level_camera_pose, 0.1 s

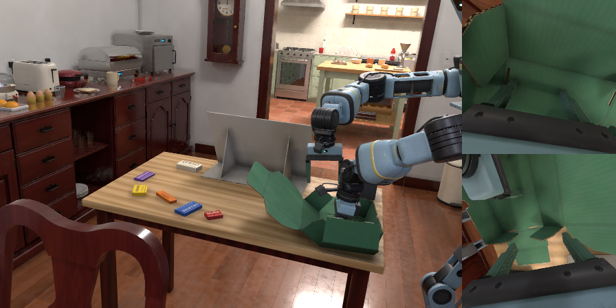R 340 491 1258, 11 99 -3, -97 11 21, 90. L 354 603 1097, -13 99 3, 20 0 98, 85. Base. Camera 619, 2 32 95, 100 -5 0
R585623564511599497403511521090 L589651524487599503520500598085 B500500500

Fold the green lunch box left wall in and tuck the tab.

R586629565508600498403509521090 L588652523487599502520501598085
